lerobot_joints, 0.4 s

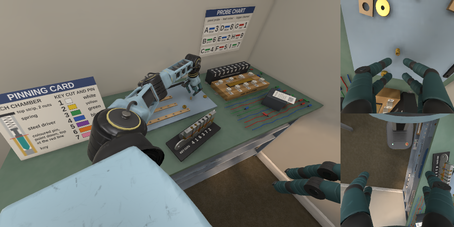R joints 128 29 -81 115 132 -98 2, 282 -43 365, 0 0 -100, 0 100 0, 112, tips 19 -66 131, 19 66 131, -19 66 131, -19 -66 131. L joints 60 53 -42 44 -116 79 81, 571 565 72, 22 2 -97, -15 99 -1, 22, tips 18 19 131, 19 -19 131, -19 -19 131, -19 19 131. Torso joints 726. Base. Head 59 47. Camera 95 70 576, 35 58 -73, 86 -51 0
{"right_j1.pos": 127.7, "right_j2.pos": 28.7, "right_j3.pos": -81.2, "right_j4.pos": 115.0, "right_j5.pos": 131.8, "right_j6.pos": -98.4, "right_j7.pos": 2.1, "right_grip.pos": 100, "right_thumb_x.pos": 18.6, "right_thumb_y.pos": -65.8, "right_thumb_z.pos": 131.2, "right_index_x.pos": 18.6, "right_index_y.pos": 65.7, "right_index_z.pos": 131.2, "right_middle_x.pos": -18.6, "right_middle_y.pos": 65.7, "right_middle_z.pos": 131.2, "right_ring_x.pos": -18.6, "right_ring_y.pos": -65.7, "right_ring_z.pos": 131.2, "left_j1.pos": 59.7, "left_j2.pos": 52.9, "left_j3.pos": -41.9, "left_j4.pos": 43.6, "left_j5.pos": -116.2, "left_j6.pos": 79.2, "left_j7.pos": 81.3, "left_grip.pos": 20, "left_thumb_x.pos": 18.1, "left_thumb_y.pos": 19.3, "left_thumb_z.pos": 130.7, "left_index_x.pos": 18.6, "left_index_y.pos": -18.7, "left_index_z.pos": 130.8, "left_middle_x.pos": -18.6, "left_middle_y.pos": -18.9, "left_middle_z.pos": 130.7, "left_ring_x.pos": -18.6, "left_ring_y.pos": 18.6, "left_ring_z.pos": 130.9, "t1.pos": 726.2, "forward.pos": 0.0, "left.pos": 0.0, "turn_left.pos": 0.0, "pan.pos": 59.2, "tilt.pos": 47.0}

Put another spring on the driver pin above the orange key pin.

{"right_j1.pos": 127.7, "right_j2.pos": 28.7, "right_j3.pos": -81.3, "right_j4.pos": 114.9, "right_j5.pos": 131.8, "right_j6.pos": -98.4, "right_j7.pos": 2.1, "right_grip.pos": 100, "right_thumb_x.pos": 18.6, "right_thumb_y.pos": -65.8, "right_thumb_z.pos": 131.2, "right_index_x.pos": 18.6, "right_index_y.pos": 65.7, "right_index_z.pos": 131.2, "right_middle_x.pos": -18.6, "right_middle_y.pos": 65.7, "right_middle_z.pos": 131.2, "right_ring_x.pos": -18.6, "right_ring_y.pos": -65.7, "right_ring_z.pos": 131.2, "left_j1.pos": 59.2, "left_j2.pos": 52.8, "left_j3.pos": -42.1, "left_j4.pos": 43.5, "left_j5.pos": -116.5, "left_j6.pos": 78.4, "left_j7.pos": 81.5, "left_grip.pos": 20, "left_thumb_x.pos": 18.1, "left_thumb_y.pos": 19.3, "left_thumb_z.pos": 130.6, "left_index_x.pos": 18.6, "left_index_y.pos": -19.1, "left_index_z.pos": 130.8, "left_middle_x.pos": -18.6, "left_middle_y.pos": -18.7, "left_middle_z.pos": 130.6, "left_ring_x.pos": -18.6, "left_ring_y.pos": 18.9, "left_ring_z.pos": 131.0, "t1.pos": 726.2, "forward.pos": 0.2, "left.pos": -0.1, "turn_left.pos": 0.0, "pan.pos": 59.1, "tilt.pos": 47.0}
